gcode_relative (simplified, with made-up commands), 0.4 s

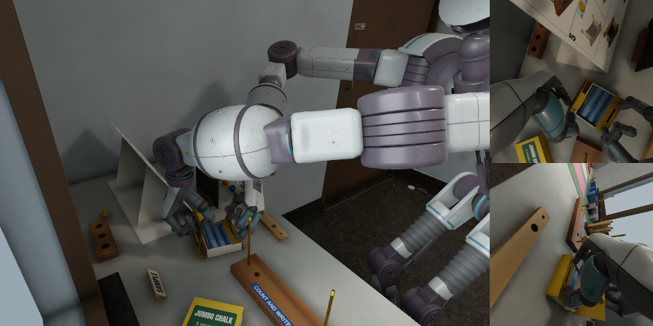R 738 -51 823, 61 6 -79, -11 99 0, 38, tips 21 18 143, 22 98 145, 8 54 93. L 833 -3 865, -55 21 -81, -76 27 59, 8, tips 24 -37 131, 27 -76 133, 9 -55 88. Base. Camera 874 630 1400, -21 -86 -46, -97 23 2

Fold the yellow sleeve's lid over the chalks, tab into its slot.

T1 G91 G1 X-1.3 Y-0.5 Z3.6 A0.0 B0.0 C0.0 S39.1
T2 G91 G1 X-33.2 Y-16.8 Z-23.6 A0.3 B0.9 C0.0 S12.8
T2 M100 (thumb) 0.0 0.9 1.2
T2 M100 (index) -1.0 -5.1 1.0
T2 M100 (middle) 0.0 -0.1 2.9
